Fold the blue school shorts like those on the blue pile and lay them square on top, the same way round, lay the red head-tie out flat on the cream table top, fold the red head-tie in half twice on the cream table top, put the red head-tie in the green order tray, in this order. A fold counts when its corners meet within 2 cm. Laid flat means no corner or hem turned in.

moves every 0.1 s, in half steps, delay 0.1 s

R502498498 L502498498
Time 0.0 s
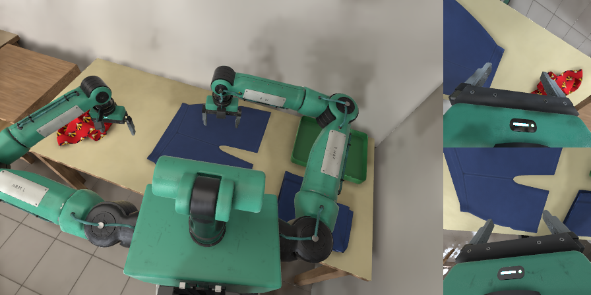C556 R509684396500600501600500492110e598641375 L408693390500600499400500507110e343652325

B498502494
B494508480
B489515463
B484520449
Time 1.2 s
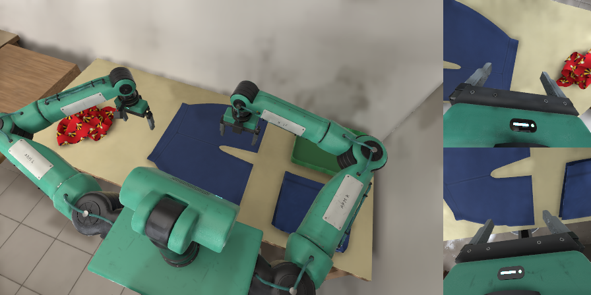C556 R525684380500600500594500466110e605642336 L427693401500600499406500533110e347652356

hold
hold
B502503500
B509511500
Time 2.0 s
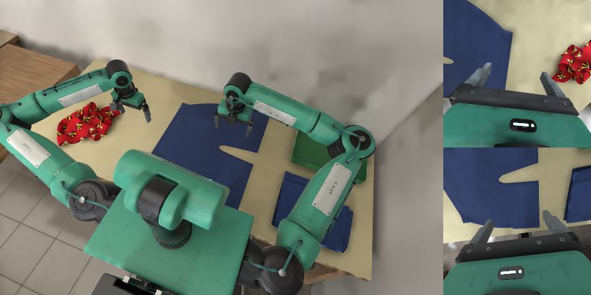C556 R518684392500600501594500466110e599642346 L420693413499600500406500533110e341652365

B537546500
B535544500
B531539501
B524530501
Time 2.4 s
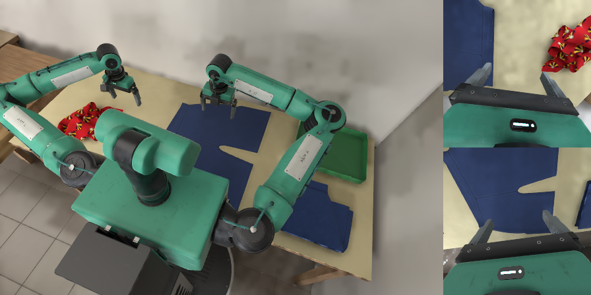C556 R505684411500600500594500466110e586641367 L407693432500600499406500533110e328652386

B515519500
B507509500
hold
hold
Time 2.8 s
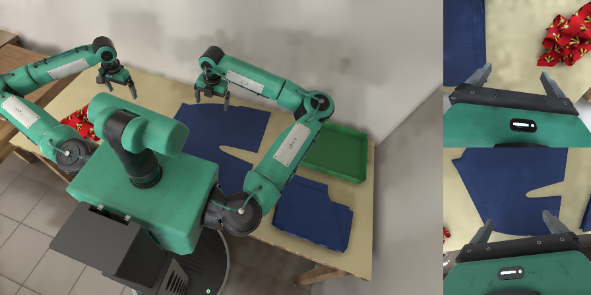C556 R499684421500600500594500466110e581641376 L401693442500600499406500533110e321652396

hold
hold
hold
hold
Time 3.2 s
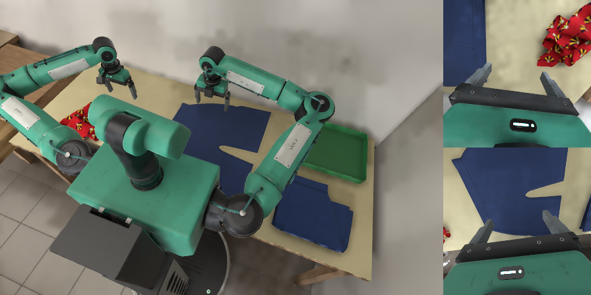C556 R499684421500600500594500466110e580641377 L401693442500600499406500533110e321652396

hold
R512506503500506500460 L510504502500506500460
R523516512500514500460 L519514509500514500460
R535528519500522500460 L529522515500522500460
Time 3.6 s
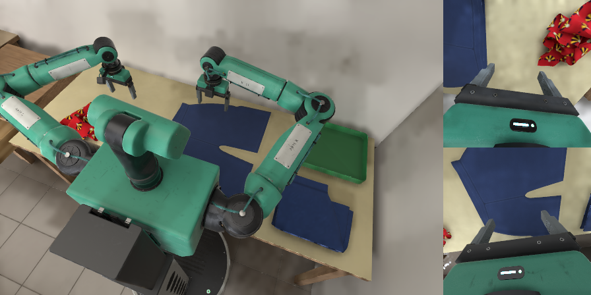C556 R500685421500600500593500464104e581642377 L402694442500600499406500535097e322652397

R546534523500528500468 L537526518500528500474
R551536525500530500500 L540528521502530499500
R548536524500530500500 L540530519502530499500
R548536524502530499500 L538530520502530499500
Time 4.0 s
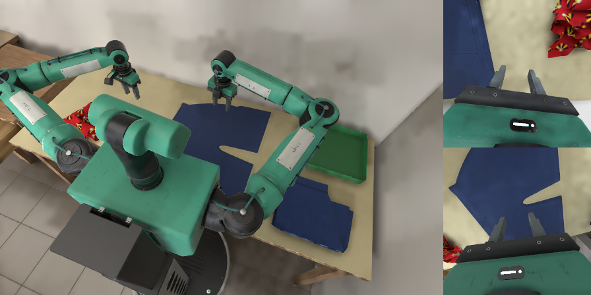C556 R509692426500600500585500447050e585646374 L409700447500600499415500552050e327651403

R549536526502530499500 L538530520500530500500
R549536526502530499500 L540530519500530500500
R549538526500530500500 L540530521502530499500
R549536526500530500500 L539530522502530499500e535498533
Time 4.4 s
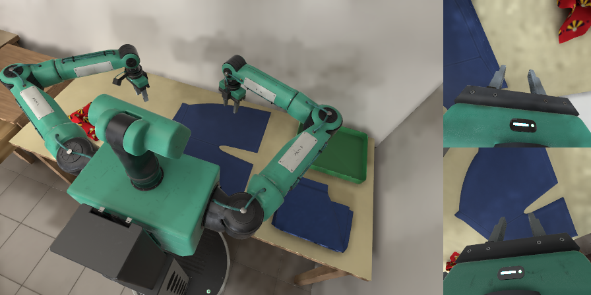C556 R521702433500600500568500427050e589650371 L419708452500600499431500573050e334651411

R549536526502530499500 L539530522502530499500
R548536524502530499500 L540528521502530499500
R548536524500530500500 L540530519500530500500
R549536526500530500500 L538530520500530500500
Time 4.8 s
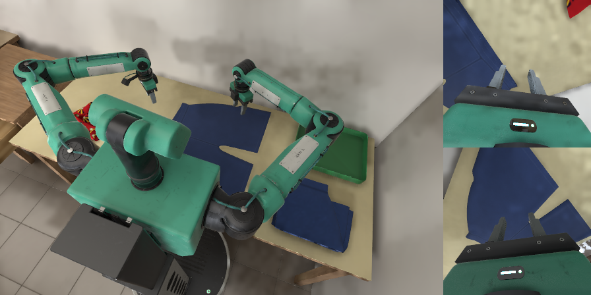C556 R531710440501600500550500413050e591655370 L427715458500600499449500586050e341652418

R549536526502530499500 L540530521502530499500
R549536526502530499500 L540528521502530499500
R548536524500530500500 L538528520502530499500
R548536524500530500500 L539530522502532499500
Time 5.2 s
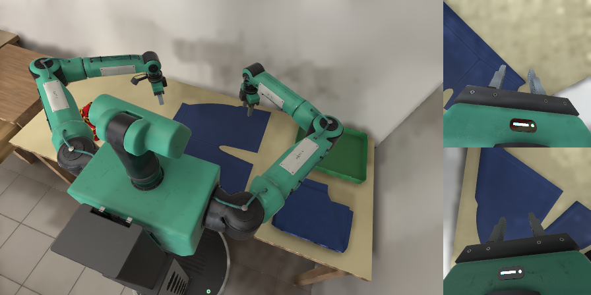C556 R542718446500600500529500404050e593659368 L436722463500600499470501596050e350654424

R549536526502530499500 L540532521500532500500e545508526
R549536526502530499500e495514504 L540530519500530500500
R549536526502530499500 L538528520503530501500
R547534525502530499500 L539528522502530499500
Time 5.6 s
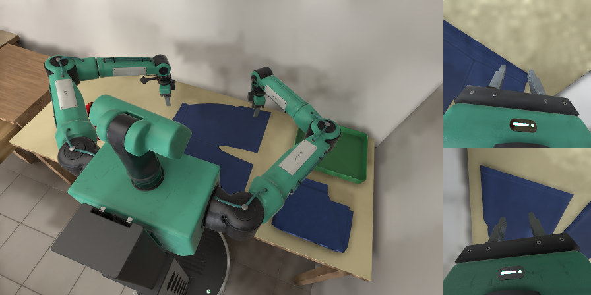C556 R551726451500600499509499400050e593663368 L443728467500600499491501600050e359656429

R547538525500530500500 L538532520502530499500
R547536527500530500500 L539530522502530499500
R547534525502530499500 L536530521500530500500
R543532522502526499500 L533526520500526500500
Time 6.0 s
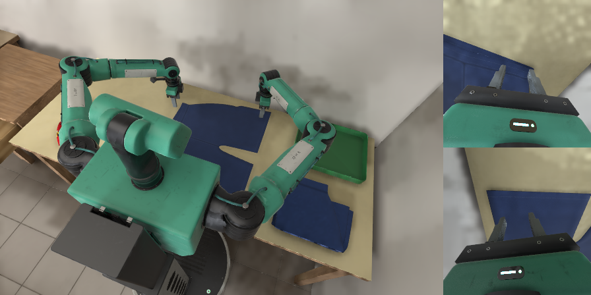C556 R562734457500600499486499401050e591667370 L451735472500600500514500599050e368659434

R537528518502522499500 L529522515502522499500
R528518514502518499500 L523516512502518499500
R519512509502512499500 L516510506502512499500
R508506503500506500500 L508504503502506499500
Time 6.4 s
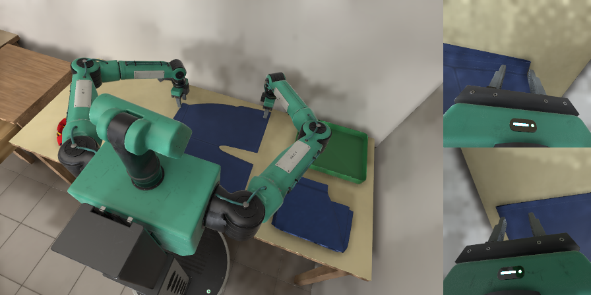C556 R571741462500600500468500405050e589670372 L458741476500600499532500595050e376663436

hold
hold
hold
hold
hold
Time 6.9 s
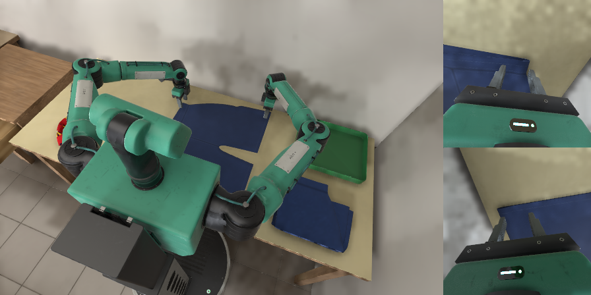C556 R571741463500600500466500406050e588671372 L459741477501600500534500594050e377663437

R499496498 L498496496
L498494496
R498496496
hold
hold
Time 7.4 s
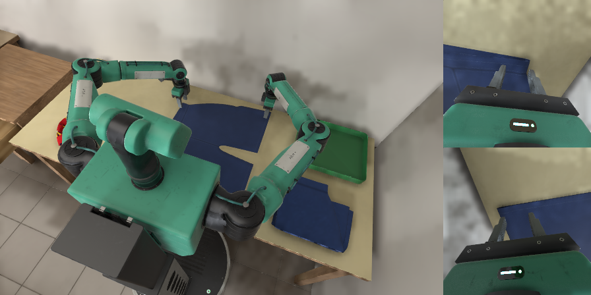C556 R571741463500600500467500406050e588671372 L459741477501600500534500594050e377663436

hold
R501504502 L499504498
R502510504 L500512500
R503518507 L502520499
R505522511 L502524499
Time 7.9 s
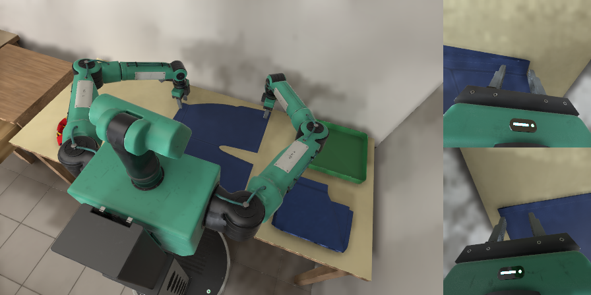C556 R571743463500600500466500406050e587672373 L459743477501600500534500594050e377664437

R507522510 L502524499
R503520507 L502520499501500502500
R502514505502500499500 L500512500
R502508504 L499508498
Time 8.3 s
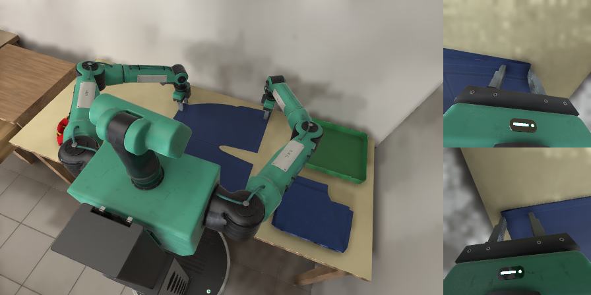C556 R572748466500600500466500406050e584674375 L459748477500600500534500594050e378666437

R500502500 L499504498
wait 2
R501498497
R501500497 L499500498
R499504498 L499504498
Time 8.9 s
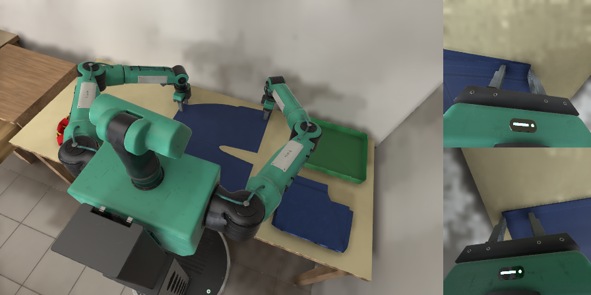C556 R573749467500600500466500406050e584675376 L459749477500600500534500594050e379667437

R499506498 L499504498
R498504496 L499504498
R498504496 L499504498
R499506498 L499504498
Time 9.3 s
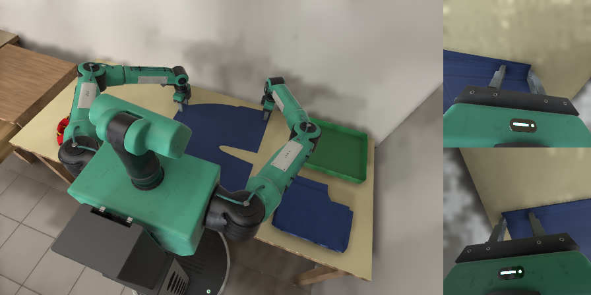C556 R573750466500600500466500406050e583676376 L459750477500600500533500594050e379668437

R499506498
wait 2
L499506498
L499506498500500500500
L499504498
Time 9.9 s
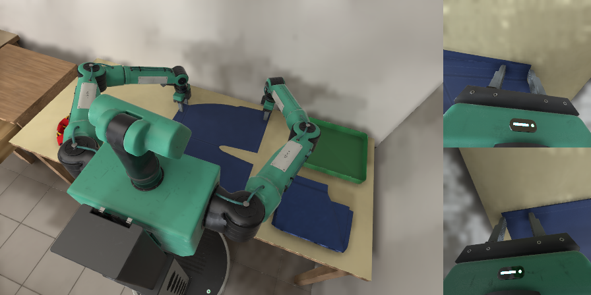C556 R573750466500600500466500406050e583676376 L459750477500600500533500594050e379668437

hold
hold
R500506496500500500493 L498504496500500500493
R498506490 L499504492
R496506486502500499493 L497504488502500499493
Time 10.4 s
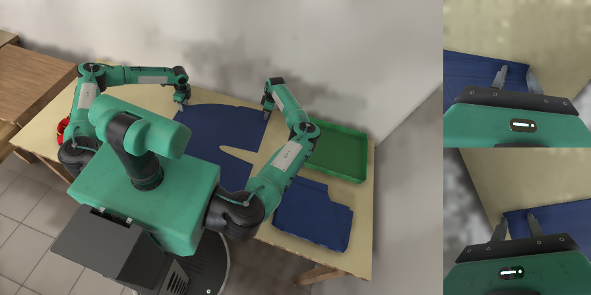C556 R573750466500600500466500406043e583676376 L459750477500600499533501594043e379668437

R496504486 L496504486
R496506486500500500493 L494504487501500502493
R495506485 L493504485
R497506488500500500493 L495504489500500500493
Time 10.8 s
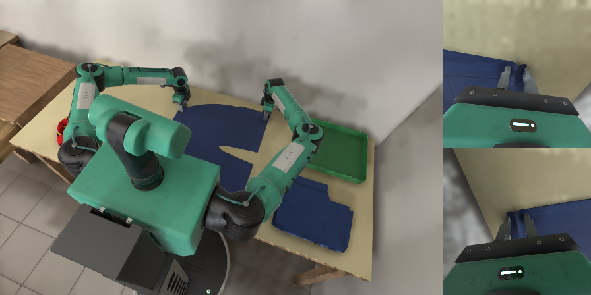C556 R572750464501600500466500406030e585676374 L459750475499600500533500594029e378668437

R499506492 L497504493
R500506496500500500493 L498506496500500500493
hold
R501506497500500500494 L499504498500500500494
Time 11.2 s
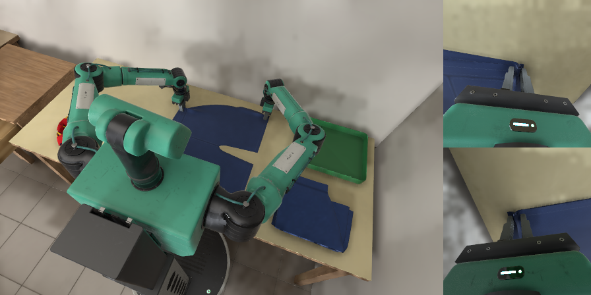C556 R571750463501600500466500406016e586676373 L458750474500600500533500594015e377668436

hold
R500506496500500500496 L499506498501500502497
hold
R501506497500500500497 L499504498
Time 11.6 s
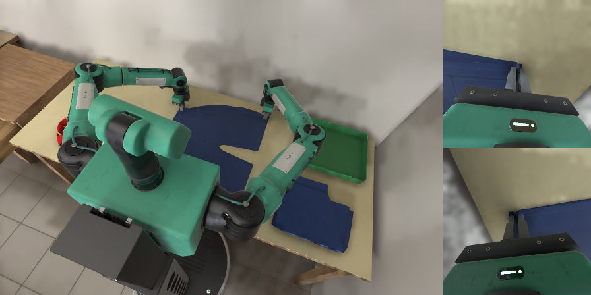C556 R571750463501600501466501406007e586676373 L458750474500600500533500594006e377668436

hold
L499504498500500500497
L499504498500500500504
hold
hold
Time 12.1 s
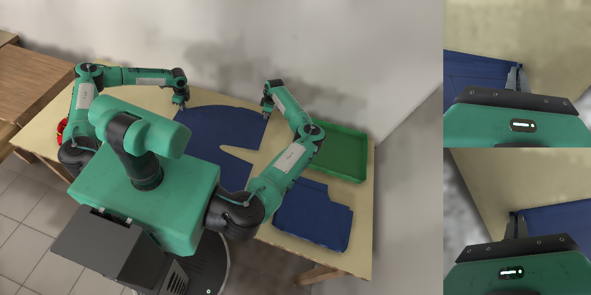C556 R571750463500600501466501406005e586676373 L458750474500600500533500594006e377668436

hold
R499492494 L499496498
R498476490 L498486496
R498454486498500501500 L498474495
R496436482 L496462491
R493432479 L496460491
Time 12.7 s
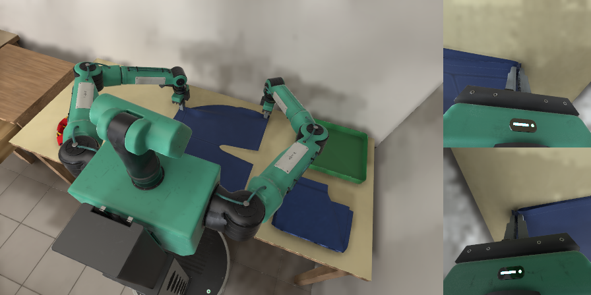C556 R571745462500600500466500406005e589673372 L458747473499600500533501594006e376667436

R492434477 L496462491
R492438477 L496466491500502500500
R492440477 L495468489
R490444474 L494470487
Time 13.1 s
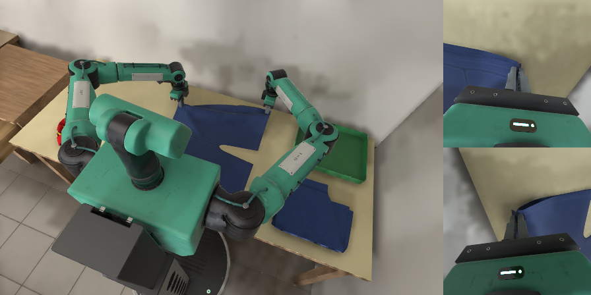C556 R569731457500600500466500406005e593666368 L457739472500600500534500594006e373663435

R490444469 L495470489
R490444467 L496472486
R489444466 L495474485e497484497
R487448462 L495476485
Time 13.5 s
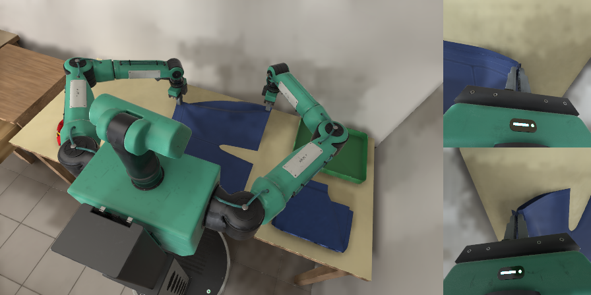C556 R567719452500600500466500406005e597660364 L456733469500600500534500594006e371661435

R486448460 L494476483
R485450458 L494476483
R485450456 L494476483
R483450453 L494478481
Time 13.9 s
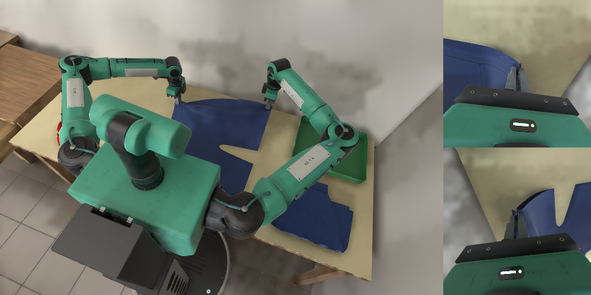C556 R564708443500600500466500406005e601656358 L455728466500600500534500594006e369658434

R485452452499500503500 L493482479
R486458454 L492484482
R486466460 L493488484
R488474468 L494490487
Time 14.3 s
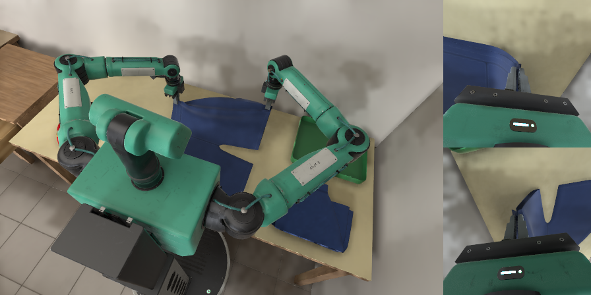C556 R561699433499600500466500406005e605652352 L454725462500600500534500594006e366656433

R494482476e503486492 L498494490
R496490486 L499496494
hold
hold
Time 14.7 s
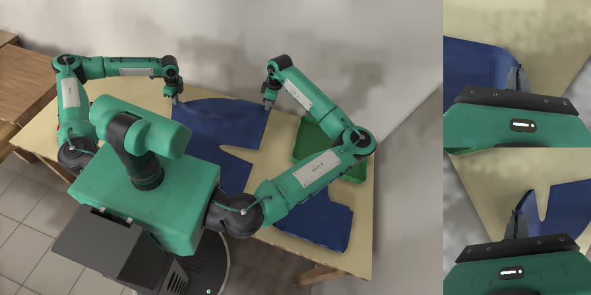C556 R559695429499600500466499406005e607649349 L453723460500600500534500594006e365656432

hold
hold
hold
hold
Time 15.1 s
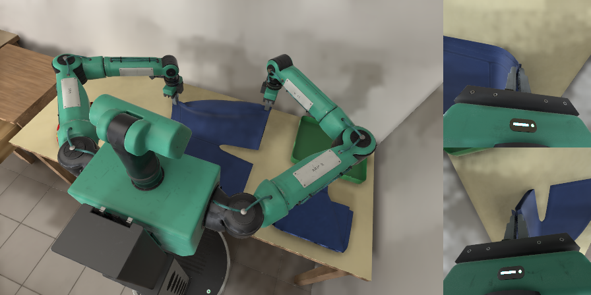C556 R559695429499600500466499406005e607649350 L453723460500600500534500594006e365656432

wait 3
B496500500
B485500500
B471500500
B458500500
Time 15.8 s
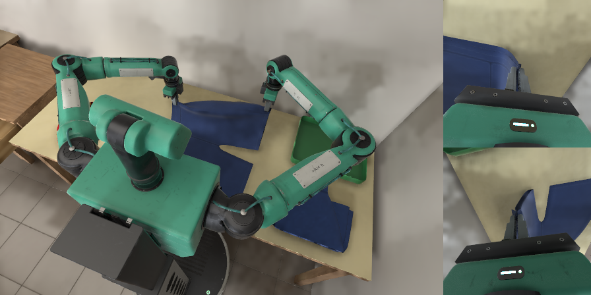C556 R559695428499600499466499406005e606649347 L453724460499600499534501594006e364656430

B448500500
B442499499
B441499499
B444499500
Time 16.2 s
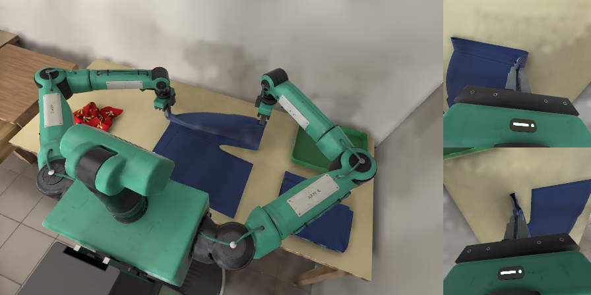C556 R551694406499600500466500406005e599649327 L445723437500600500534500594006e357656410

B451500500
B461500500
B473500500
B488500500
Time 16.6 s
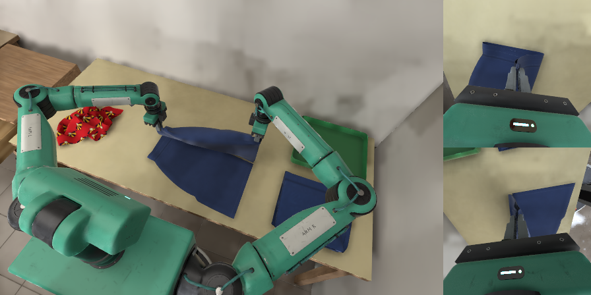C556 R544695385499600500466499406005e592649307 L438723417500600500535500594006e350656390

hold
hold
hold
R498492492
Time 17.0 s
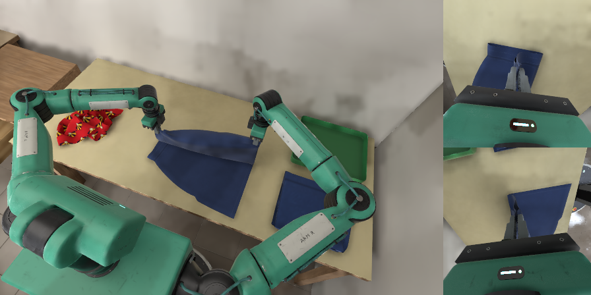C556 R543695384499600499466499406005e590649304 L438724415499600499534501594006e350656387

hold
hold
hold
hold
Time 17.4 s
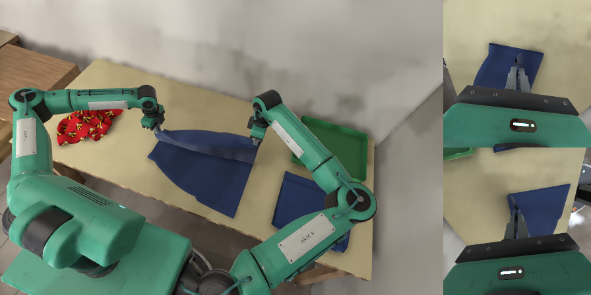C556 R543695383499600500466499406005e591649304 L438723414500600500535500594006e349656387

hold
L498496496
hold
hold
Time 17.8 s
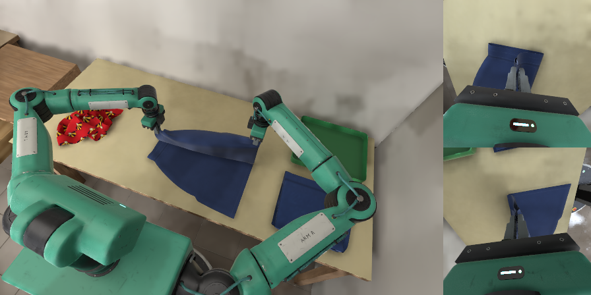C556 R543695383499600500466499406005e591649304 L438723415500600500535500594006e349656387

hold
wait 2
R493502484504500498500 L498502495504500498500
R487510471505500498500 L497504493505500498500
R482518456509500496500 L495508489510500498500
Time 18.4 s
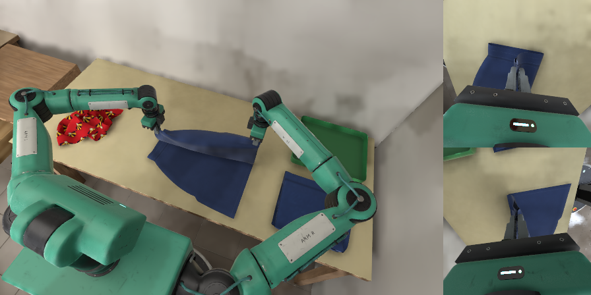C556 R543695382499600501466500406005e591649303 L438724414500600501534499594006e349656387

R477526445512500497500 L494512487514500496500
R475532441514500496500 L493514485513500494500
R477534445513500494500 L495512485513500494500
R477536449513500494500 L494514487514498496500
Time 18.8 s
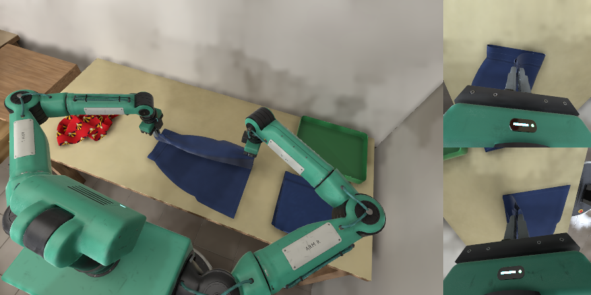C556 R539700373502600508466508406005e596652295 L437726413502600508534492594006e345657385

R478538451513500494500 L495516489513498494500
R479538450514500496500 L494518487513500494500
R480540452514500496500 L494516487514500496500
R482544456513500494500e506516484 L494516487514500496500
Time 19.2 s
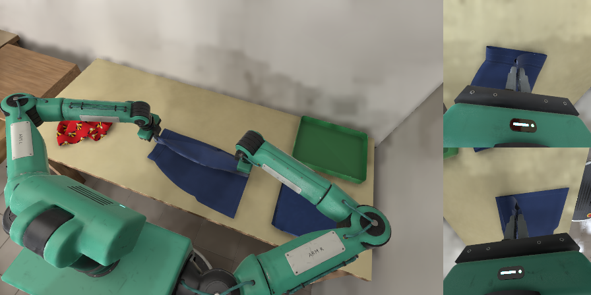C556 R533709361507598519466520408005e599656289 L435730410507598518533480592006e341659383

R484544459513498494500 L495518489513500494500
R485546463513498494500 L495520489515500493500e491508495
R485550463514500496500 L495518489515500495500
R486552465514500496500 L496518491515500495500
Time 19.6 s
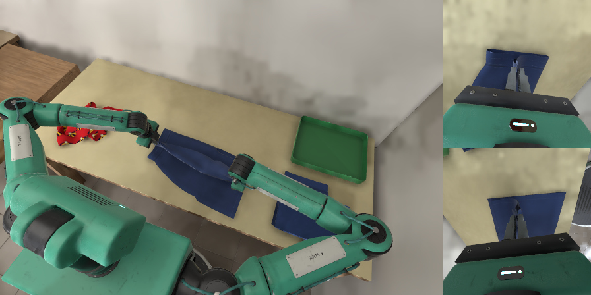C556 R530720352511595529468531410005e600660285 L434735408510595529532470590006e338661382

R486554465514500496500 L496520491513500494500
R486556469515500493500 L495522489513500494500
R489558470515500493500 L496522491515500495500
R490556474514500496500 L498520492514500496500
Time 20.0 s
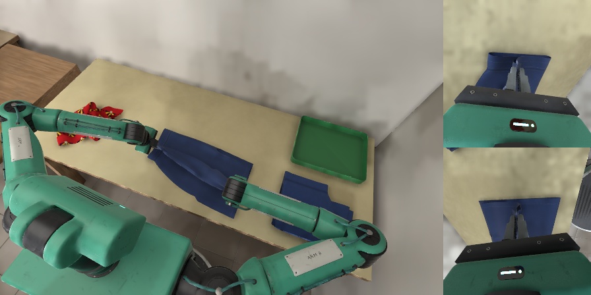C556 R527730346513592537469539413005e601668283 L434739406514592537531461587006e336665380

R492548477512500497500 L499516494512500497500
R495536485507500497500e496524502 L497514493509500496500
R495524489505500498500e497514503 L498510495505500498500
R497512493
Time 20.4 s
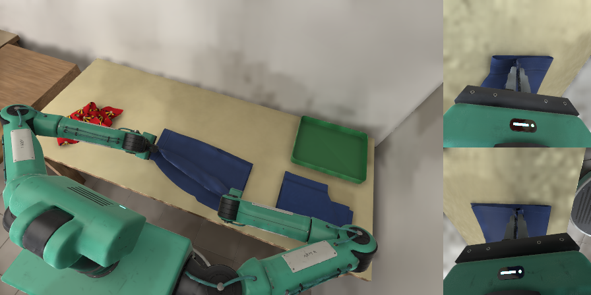C556 R525743341516587546471549418005e600676282 L433744405517587546529451582006e335668379

L499500498502500499500
hold
hold
hold
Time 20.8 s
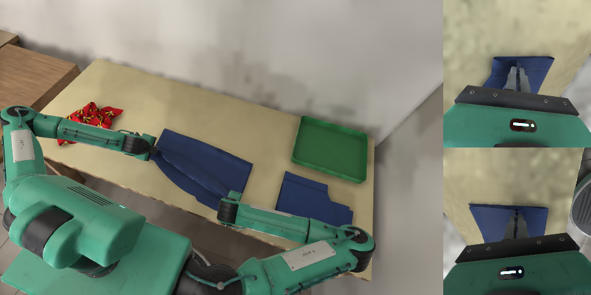C556 R525744340517587547471550418005e600677282 L433744404517587547529450582006e334669379

R498500496496500502540 L498498496495500502539
R497500493489500505500 L497498493489500505500
R497500488483500506500 L495498489484500507500
R495498485479500507500 L495500485479498507500
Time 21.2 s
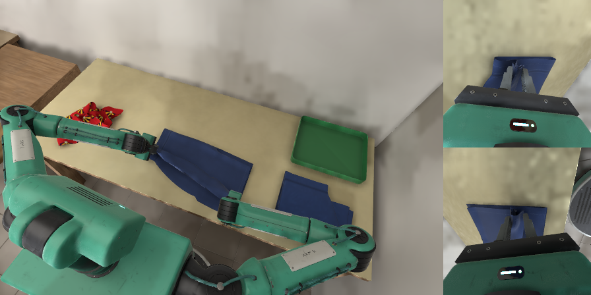C556 R524744340515589543470546416037e600677282 L433744404516589543530454583031e335668379

R495500485479500507500 L496498486479498507500
R496500486481500506500 L495498489481500506500
R495498489485500505500 L495500489485500505500
R497498493488500503500 L496500491489500505500
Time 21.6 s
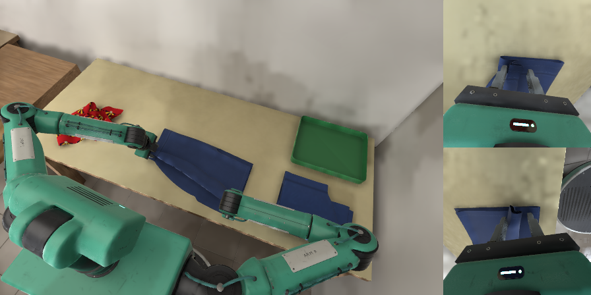C556 R524745337510595529468531411045e600674283 L432744401510595529532469590045e336666380

L498498496
hold
hold
R499496498495500502535 L499496498494500501535
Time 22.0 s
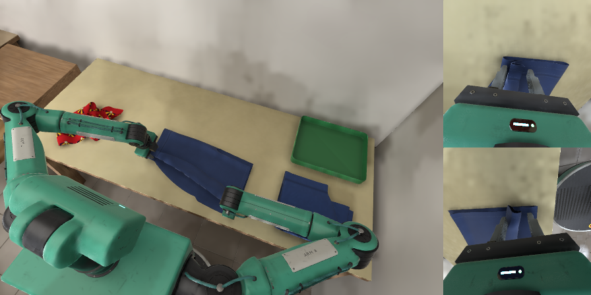C556 R523745336509597524468526409045e600674284 L431745401508597525532474591045e337666381

R501492502487500506500 L501496497488500503500e512490508
R501490506481500506500e498482514 L501494497481500506500
R501490506476500509500e497480517 L501496497476500509500
R502494504474500510500 L499496498474500510500
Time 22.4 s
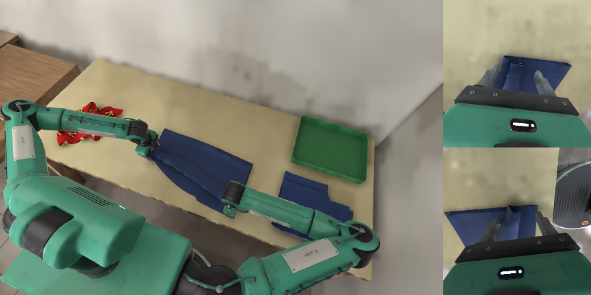C556 R523744337506599516467517407080e600672285 L432744400506599516533483593080e339664382

R501498502474502510500 L500498496474500510500
R499504498472502511500 L501502493473500508500
R499510498474500510500 L499508494473500508500
R499512498476500509500 L497510493476500509500
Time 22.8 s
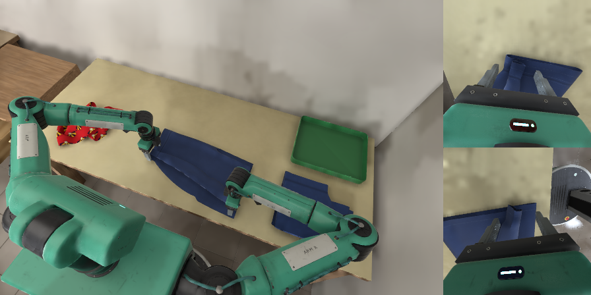C556 R524744337498600495466495406080e599670288 L432744400499600496533504594080e344664385

R498510496479500507500 L497508493479500507500
R496504491488500503500 L497502488487500506500
R493500485496500502500 L495498485
R492498477 L495496480500500500500
